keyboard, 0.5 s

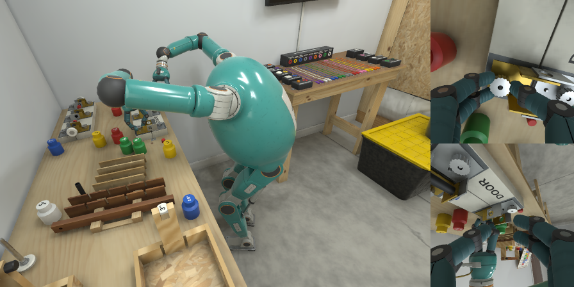R -320 440 1083, -10 71 -70, 99 0 -14, 27, tips 0 -22 145, 12 22 147, -12 22 146. L -403 518 922, 0 100 0, 84 -1 54, 16, tips 0 17 145, 12 -17 146, -12 -17 147. Base. Camera 1443, -4 57 82, 100 7 0

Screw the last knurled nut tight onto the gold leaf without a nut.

L> f6 x15
